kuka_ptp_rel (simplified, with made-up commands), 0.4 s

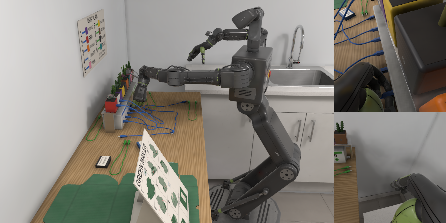R joints -3 100 15 127 -96 54 -111, 428 -300 199, 12 41 -90, 96 -27 0, 96, tips 15 -12 123, 21 106 124, 4 106 125, -13 107 122, -28 104 102. L joints 84 7 -97 42 63 -96 162, 653 185 18, 43 1 -90, 43 -88 20, 0, tips 15 -36 105, 18 -57 108, 7 -45 62, -10 -43 56, -22 -42 51. Torso joints 431. Base. Camera -227 1676 764, 37 -83 -41, -92 -40 -1

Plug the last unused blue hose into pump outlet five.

R: PTP_REL {A1 0.50, A2 -0.50, A3 -0.16, A4 0.14, A5 -0.11, A6 0.48, A7 -0.13}
L: PTP_REL {A1 0.12, A2 3.43, A3 -0.03, A4 7.95, A5 -0.56, A6 -0.76, A7 1.98}
L: SET_thumb({thumb_x -2.9, thumb_y 9.5, thumb_z 7.6})
L: SET_index({index_x -2.6, index_y -9.5, index_z 9.1})
